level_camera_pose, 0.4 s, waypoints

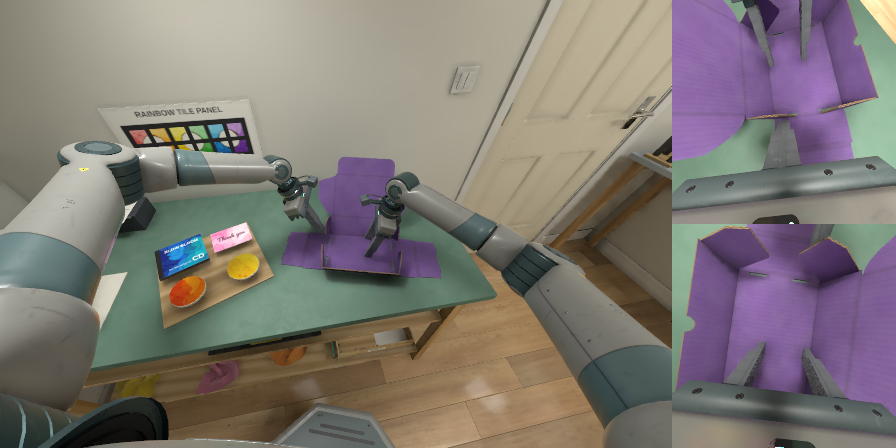R 112 639 518, -25 97 3, 11 0 99, 67. L -54 598 560, 43 90 1, -11 6 -99, 0. Base. Head 9 46. Camera 657, 0 72 69, 100 0 0
R528660379475597503511500599067 L487650390543590501489506401000 B500500500 E500500

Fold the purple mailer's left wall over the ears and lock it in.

R528662379475597503511499599067 L480650388537593503511499401015 E499500
